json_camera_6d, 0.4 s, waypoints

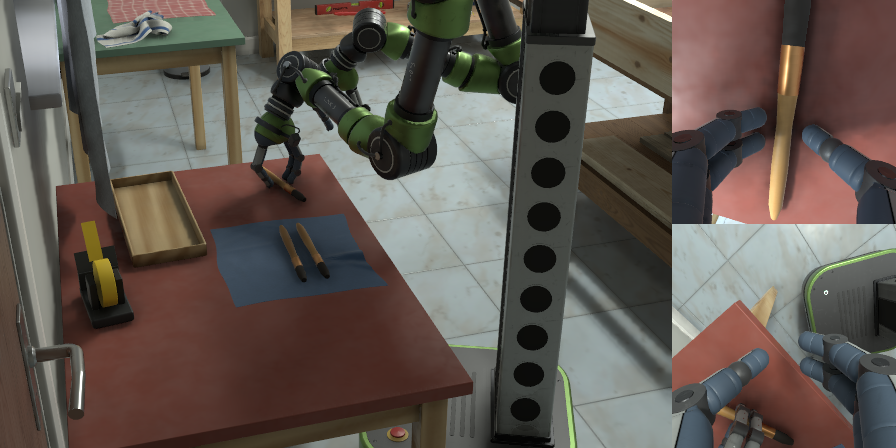R 6 -223 2165, 1 89 46, 95 13 -27, 24, tips 0 -21 145, 12 20 147, -12 20 147. L -124 -100 2090, 5 88 48, -84 30 -45, 29, tips 0 24 145, 12 -22 146, -12 -22 147. Base. Camera 1650, -1 -89 -46
{"right": {"position": [0.006, -0.223, 2.165], "rotation": [0.300, -0.444, 0.845, 0.954, 0.130, -0.271], "gripper": 0.024, "thumb": [0.000, -0.021, 0.145], "index": [0.012, 0.020, 0.147], "middle": [-0.012, 0.020, 0.147]}, "left": {"position": [-0.124, -0.100, 2.090], "rotation": [0.540, 0.380, -0.751, -0.840, 0.299, -0.453], "gripper": 0.029, "thumb": [0.000, 0.024, 0.145], "index": [0.012, -0.022, 0.146], "middle": [-0.012, -0.022, 0.147]}, "base": [0.000, 0.000, 0.000]}

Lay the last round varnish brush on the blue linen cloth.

{"right": {"position": [0.006, -0.223, 2.165], "rotation": [0.300, -0.444, 0.844, 0.954, 0.130, -0.271], "gripper": 0.024, "thumb": [0.000, -0.021, 0.145], "index": [0.012, 0.020, 0.147], "middle": [-0.012, 0.020, 0.147]}, "left": {"position": [-0.124, -0.098, 2.091], "rotation": [0.539, 0.380, -0.752, -0.841, 0.301, -0.450], "gripper": 0.020, "thumb": [0.000, 0.020, 0.145], "index": [0.012, -0.017, 0.146], "middle": [-0.012, -0.017, 0.147]}, "base": [0.000, 0.000, 0.000]}
